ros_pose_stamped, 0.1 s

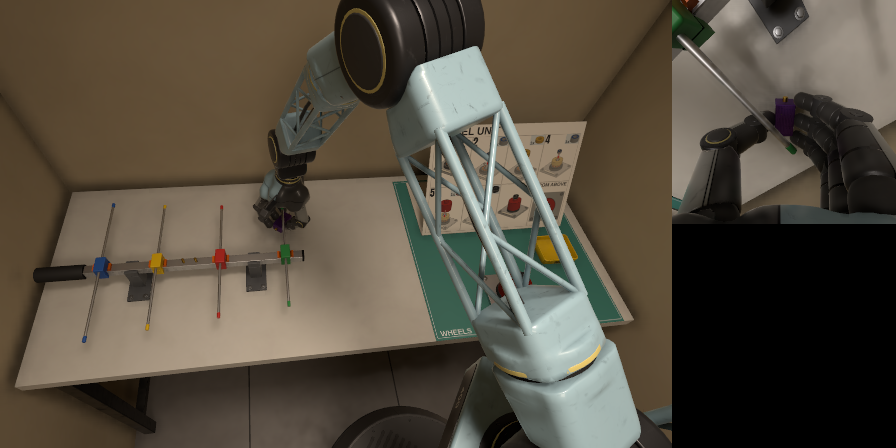R 686 -330 49, 10 0 -99, 99 -3 10, 22, tips 0 -23 176, 30 21 178, 0 22 178, -30 21 178. Base. Camera 314 187 929, 23 -53 -81, -87 -49 8
pose: {position: {x: 0.6861, y: -0.3297, z: 0.0494}, orientation: {x: 0.717, y: 0.695, z: 0.039, w: 0.035}}
gripper: {position: 0.0216}
thumb: {thumb_x: 0.0000, thumb_y: -0.0226, thumb_z: 0.1759}
index: {index_x: 0.0303, index_y: 0.0210, index_z: 0.1778}
middle: {middle_x: 0.0000, middle_y: 0.0223, middle_z: 0.1779}
ring: {ring_x: -0.0303, ring_y: 0.0205, ring_z: 0.1776}
base: {forward: 0.0000, left: 0.0000, turn_left: 0.000}

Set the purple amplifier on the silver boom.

pose: {position: {x: 0.6983, y: -0.3631, z: 0.0620}, orientation: {x: 0.717, y: 0.695, z: 0.039, w: 0.035}}
gripper: {position: 0.0066}
thumb: {thumb_x: 0.0000, thumb_y: -0.0156, thumb_z: 0.1734}
index: {index_x: 0.0303, index_y: 0.0172, index_z: 0.1768}
middle: {middle_x: 0.0000, middle_y: 0.0169, middle_z: 0.1763}
ring: {ring_x: -0.0303, ring_y: 0.0169, ring_z: 0.1768}
base: {forward: -0.0001, left: 0.0000, turn_left: 0.000}
